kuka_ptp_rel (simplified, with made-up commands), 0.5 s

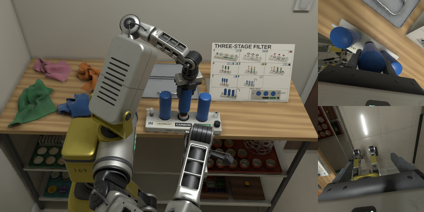R joints 132 44 -94 117 -52 98 -105, 309 -143 1113, 0 0 -100, 0 -100 0, 110. L joints -1 130 7 123 -59 81 140, 312 356 1035, -6 17 -98, 95 31 0, 56. Torso joints 365. Base. Camera 196 -675 1938, 0 72 -69, 100 1 1

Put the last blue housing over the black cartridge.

L: PTP_REL {A1 -3.94, A2 -1.02, A3 -2.28, A4 2.78, A5 -4.66, A6 -5.55, A7 2.96}
L: GRIP(44.0)
